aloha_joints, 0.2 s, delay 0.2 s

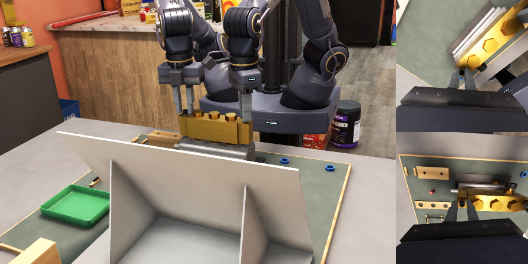R joints -10 38 18 82 -30 74 -151, 504 -76 169, 0 0 -100, -14 99 0, 21. L joints -44 40 -38 83 4 68 140, 502 93 169, 0 0 -100, -78 -63 0, 12. Torso joints 485. Base. Camera 1363 422 542, -80 -43 -41, -44 89 -8
[-0.776, 0.701, -0.664, 1.454, 0.070, 1.180, 2.440, 0.11, -0.175, 0.658, 0.323, 1.425, -0.529, 1.291, -2.633, 0.19, 0.485, 0.000, 0.000, 0.000]

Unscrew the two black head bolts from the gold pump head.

[-0.776, 0.700, -0.661, 1.454, 0.068, 1.181, 2.434, 0.24, -0.175, 0.658, 0.323, 1.424, -0.528, 1.292, -2.633, 0.24, 0.485, 0.000, 0.000, 0.000]
